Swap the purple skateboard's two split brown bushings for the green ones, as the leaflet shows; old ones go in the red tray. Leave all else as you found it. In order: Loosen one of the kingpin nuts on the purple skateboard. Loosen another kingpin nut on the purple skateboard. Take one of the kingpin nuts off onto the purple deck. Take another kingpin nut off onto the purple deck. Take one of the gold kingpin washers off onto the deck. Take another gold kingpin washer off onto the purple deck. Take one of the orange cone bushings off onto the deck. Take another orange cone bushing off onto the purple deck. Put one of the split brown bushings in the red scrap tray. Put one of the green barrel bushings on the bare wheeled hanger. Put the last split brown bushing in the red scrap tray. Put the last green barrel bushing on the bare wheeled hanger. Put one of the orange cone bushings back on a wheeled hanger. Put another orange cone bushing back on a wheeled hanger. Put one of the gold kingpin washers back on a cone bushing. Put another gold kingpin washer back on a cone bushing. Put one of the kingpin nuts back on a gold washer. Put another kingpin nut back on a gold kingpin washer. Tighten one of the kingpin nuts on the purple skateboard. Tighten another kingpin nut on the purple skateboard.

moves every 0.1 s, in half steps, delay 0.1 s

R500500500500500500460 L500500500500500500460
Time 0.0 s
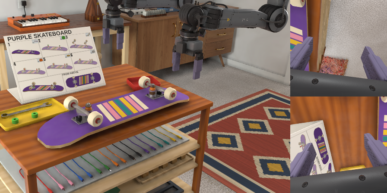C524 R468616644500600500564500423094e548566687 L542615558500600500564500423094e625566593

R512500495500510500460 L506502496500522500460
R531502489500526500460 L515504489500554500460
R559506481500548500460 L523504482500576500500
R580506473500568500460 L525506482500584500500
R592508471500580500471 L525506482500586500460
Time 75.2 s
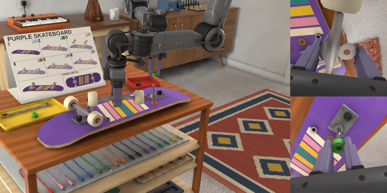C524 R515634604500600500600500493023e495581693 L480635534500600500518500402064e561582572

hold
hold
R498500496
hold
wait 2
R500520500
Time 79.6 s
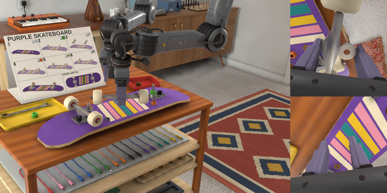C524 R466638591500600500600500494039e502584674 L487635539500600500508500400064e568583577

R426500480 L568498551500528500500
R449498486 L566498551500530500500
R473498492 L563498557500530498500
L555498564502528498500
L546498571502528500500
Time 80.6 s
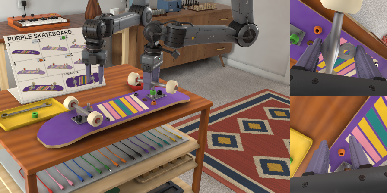C524 R454638588500600500600500493039e498584667 L512634577500600500453500412064e600580589

L517496583500530500500
L517498583502530500500
L515498583502528500500
L515498581500528498500
L513496567500524498500
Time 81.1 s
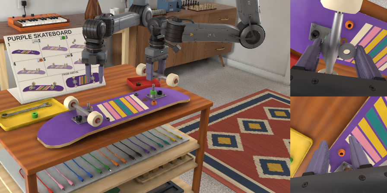C524 R454638588500600500600500493039e498584667 L516634598500600500432500426064e603580583

L510496549502518500500
L504498526
L501500508500502500500
R500500500 L498498500
hold
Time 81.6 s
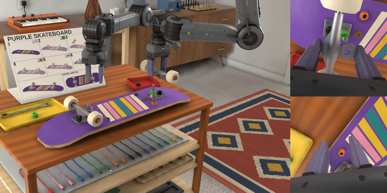C524 R454638588500600500600500493039e498584667 L518634607500600500425500434064e602581580

hold
hold
hold
L498498500
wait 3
L500514500
L500530500
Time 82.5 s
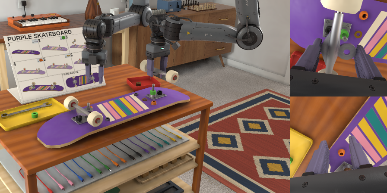C524 R454638588500600500600500493039e498584667 L518634607500600500425500434064e601581580

L498540500
L500544500
L500536500
L500524500
L500518500
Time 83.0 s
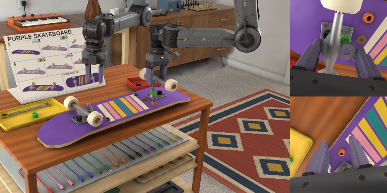C524 R454638588500600500600500493039e498584668 L518645607500600500425500434064e597581571

L500516500
hold
L500500500
hold
hold
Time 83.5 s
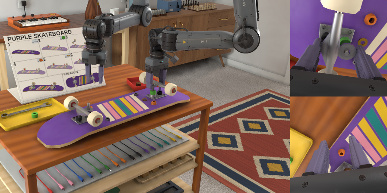C524 R454638588500600500600500493039e498584667 L518648607500600500425500434064e596581570

L500510500
L500522500
L500524498
L500520498500500500515
L500512500
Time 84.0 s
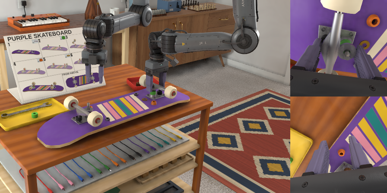C524 R454638588500600500600500493039e498584667 L518652606500600500425500434064e594582566

L500502502
hold
hold
hold
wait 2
R502500520 L500480500
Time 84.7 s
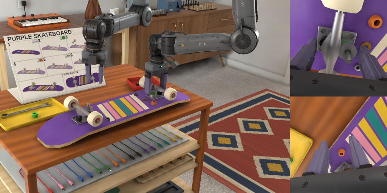C524 R454638588500600500600500493039e498584667 L518653607500600500425500434079e594582566

R504500544 L498458498
R506502572 L496436496
R509502584 L490426479
R506500574 L478450448
R504500554 L467482418
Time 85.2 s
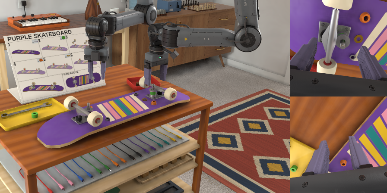C524 R456638604500600500600500493039e507583680 L516639603500600500425500434079e599581580

R500498526 L460496403
L458500403
L458500403
L456498403
L452498408
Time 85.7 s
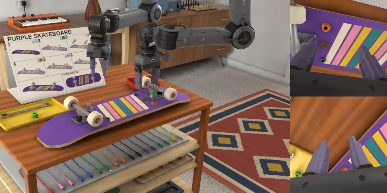C524 R456638609500600499600500493039e509583683 L505638577500600500425500434079e589583588

L445500414
L430500425
L419498438
L408498453
L403500468
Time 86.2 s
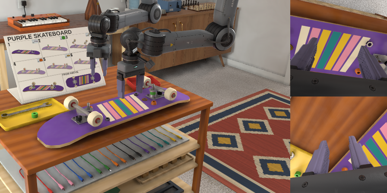C524 R456638609500600500600500493039e509583683 L486638557500600500425500434079e567583580

L400500474
L400498476
L402498478
L408498479
L426498484
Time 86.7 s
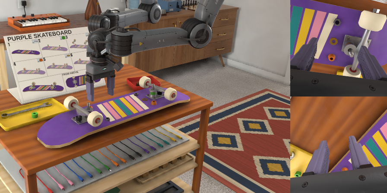C524 R456638609500600500600500493039e509583683 L462638550501600500425500434079e547577568

L449498490
L476500496
hold
hold
hold
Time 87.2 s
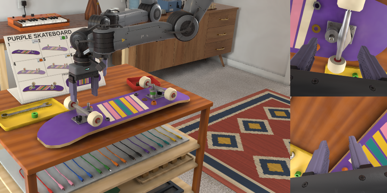C524 R456638609500600500600500493039e509583683 L450638548500600500425500434079e536571563

L500520500500502500500
L500542500
L502554500
L502558500
L500548500
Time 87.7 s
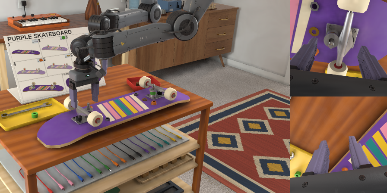C524 R456638609500600500600500493039e509583683 L450646548500600500424500435079e535570561

L500532500
L498514500
hold
hold
L502500500500500500460
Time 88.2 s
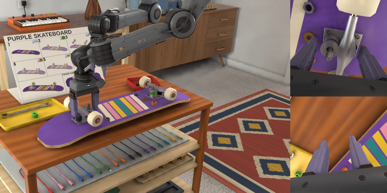C524 R456638609500600500600500493039e509583683 L450653548500600500424500435079e533568560

L502500500500500500460
L500500500500500500460
hold
L500500500500500500460
L500500500500500500460
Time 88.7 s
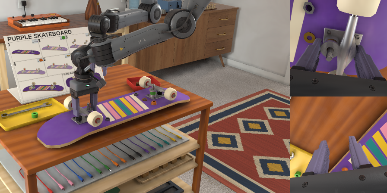C524 R456638609500600500600500493039e509583683 L450653548500600500424500435064e533568560

L500500500500500500490
L500500500500500500490
L500500500500500500490
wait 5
L500478502
L500454502
L500430500
L506420498
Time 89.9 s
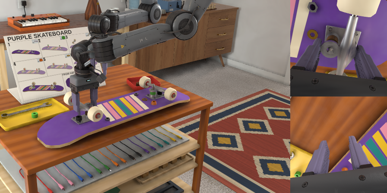C524 R456638609500600500600500493039e509583682 L450644548500600500424500435064e535571561

L531436487
L562462475
L582484469
R502502496 L584496469
R498502478 L582500469
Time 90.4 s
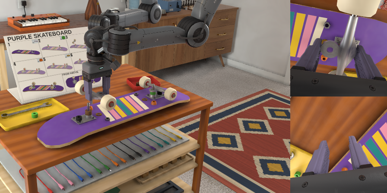C524 R456638609500600500600500493039e509583682 L464635543500600500424500435064e546577567

R496502454 L584500467
R494502424 L584498467
R494504402 L584498469
R493502392 L582498469
R491502392 L584498467
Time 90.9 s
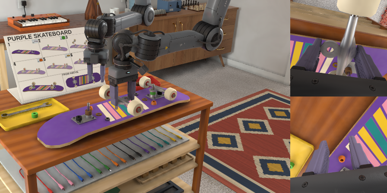C524 R455639588500600500600500493039e497584667 L490635533500600500424500435064e563583578

R493504390 L584500469
R493504390 L580500471
R493504392 L566498477
R492502398 L551498480
R493500418 L527498490
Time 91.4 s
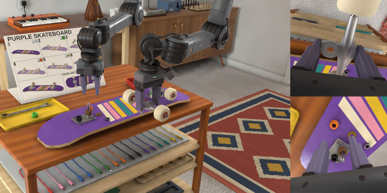C524 R453640558500600500600500493039e486577642 L510635526500600500424500435064e570583586

R497500442 L508498497
R498502472
R499500492
hold
hold
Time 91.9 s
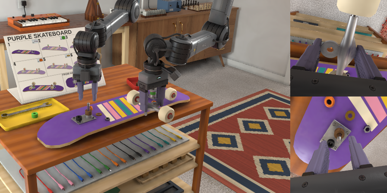C524 R453640550500600500600500493039e484573634 L511635526500600500424500435064e570583586

R500520498
R500538498
R500550500
R500554500
R500546500
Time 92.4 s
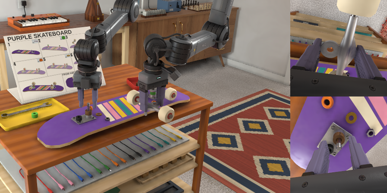C524 R453649550500600500600500493039e483572633 L511635526500600500424500435064e570583586

R500530500500500500500
R500514500
hold
hold
R500500500500500500460
hold
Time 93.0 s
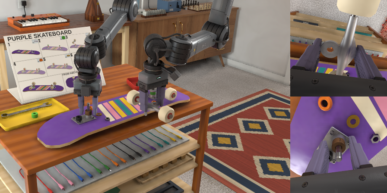C524 R453655550500600500600500494039e482571631 L511635526500600500424500435064e570583586

hold
hold
hold
hold
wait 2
R500480500
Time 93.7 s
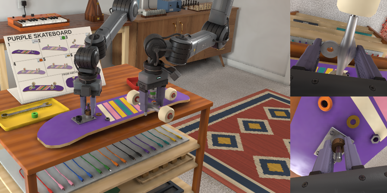C524 R453655550500600500600500494024e482571631 L511635526500600500424500435064e570583586

R500456500
R502432504
R507422515
R524444548
R540480579
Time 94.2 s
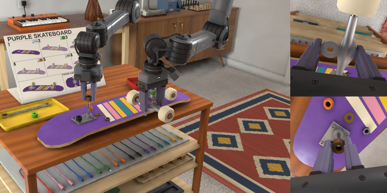C524 R455639554500600499600500493024e486576640 L511635526500600500424500435064e570583586

R548498594
R548502594
R548504592
R548506594
R548504594
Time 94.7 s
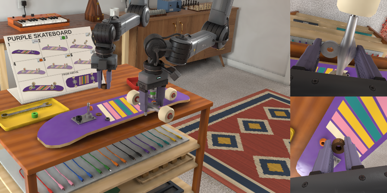C524 R467638578500600500600500493024e495583661 L511635526500600500424500435064e570583586

R548504594
R548504592
R548504592
R546502593
R545502591
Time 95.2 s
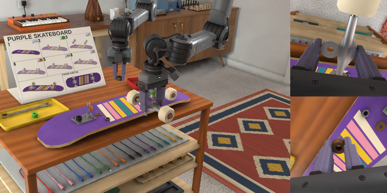C524 R480639604500600500600500493024e505582688 L511635526500600500424500435064e570583586

R548502592
R548504592
R546504593
R546502593
R548502592
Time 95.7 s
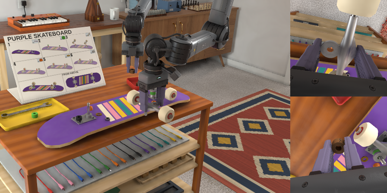C524 R494640632500600500600500493024e506569721 L511635526500600500424500435064e570583586

R545502591
R545502589
R547506588
R543520583
R536536571
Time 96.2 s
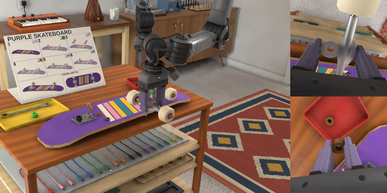C524 R506642657500600500600500493024e478553735 L511635526500600500424500435064e570583586

R526544546
R512542519
R502526504
hold
hold
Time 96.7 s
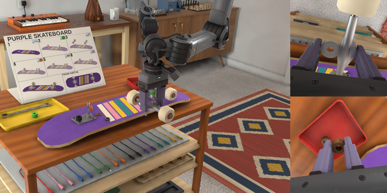C524 R510650663500600500600500493024e476552735 L511635526500600500424500435064e570583586

R500500498
R500504498
R500522500
R500544502
R502562502
R502568500
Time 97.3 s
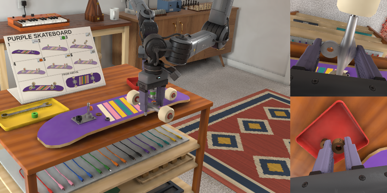C524 R510657663500600500600500493024e480556733 L511635526500600500424500435064e570583586

R500554500
R500536500500500500510
R500518502500500500509
hold
R500500500
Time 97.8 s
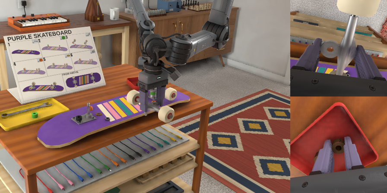C524 R510668664500600500600500493024e482559730 L511635526500600500424500435064e570583586

R500500498
hold
hold
hold
R500480500
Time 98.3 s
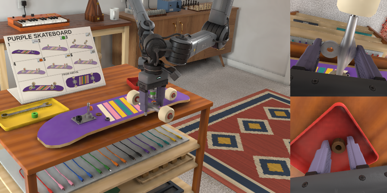C524 R510668663500600500600500493033e482559730 L511635526500600500424500435064e570583586

R500458500
R500436502
R500418500
R498410500
R498412500
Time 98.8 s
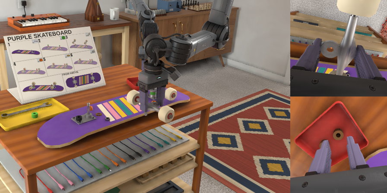C524 R510652663500600500600500493033e478554734 L511635526500600500424500435064e570583586

R500430498
R500452498
R500476500
hold
hold
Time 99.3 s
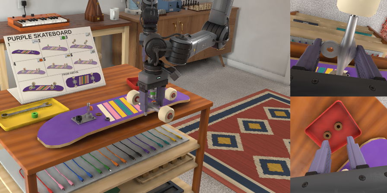C524 R510638664500600500600500493033e471549735 L511635526500600500424500435064e570583586

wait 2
B501500500
B509502500
R498500498 B524506500
B539510500
B548512500
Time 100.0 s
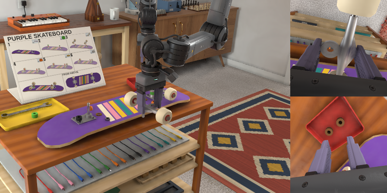C524 R504638656500600500600500493033e465549727 L505635519500600500424500435064e565583578

B549512500
B544511500
B533508501
B517504501
hold
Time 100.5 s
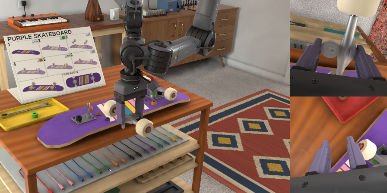C524 R491638638500600500600500494033e452549710 L492635500500600500424500435064e552583561

hold
hold
hold
hold
hold
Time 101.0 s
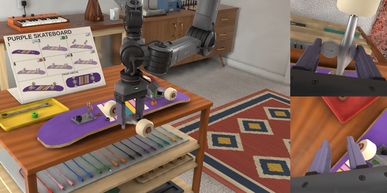C524 R492638639500600500600500494033e453549711 L493635501500600500424500435064e552583562

R485500483500500500507
R465500467e548496524
R459500465e578502526
R457502469e604512518
R457502469e623524502
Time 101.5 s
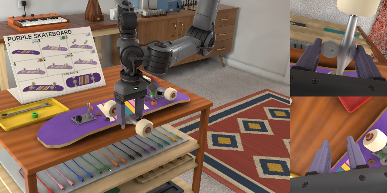C524 R484638632500600500600500494039e469550715 L493635502500600500424500435064e552583562

R453502468e629534482
R445502460
R436502455
R432500449
R421500440
